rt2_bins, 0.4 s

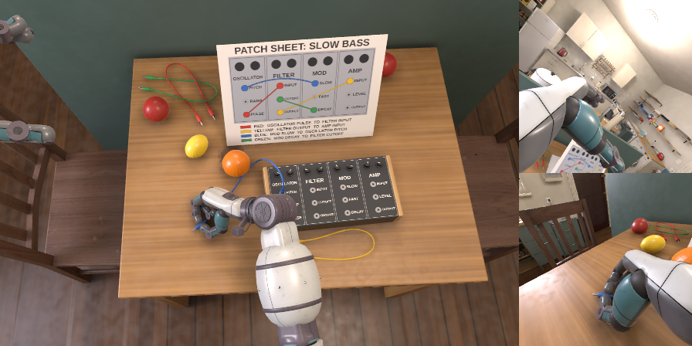R 725 96 -2, -54 32 -78, 51 86 0, 0, tips 27 42 133, 28 67 135, 9 54 85. L 677 204 702, 70 -70 -16, -71 -69 -13, 119, tips 21 13 152, 30 -130 154, 6 -130 154. Base. Camera 535 -169 1154, 32 15 -94, 42 -91 0

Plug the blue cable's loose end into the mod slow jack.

0 128 127 147 128 128 128 255 130 141 121 131 116 120 128 129 126 128 128 128 128 128 128 0 128 128 128 128 128 128 128 128 128 128 128 128
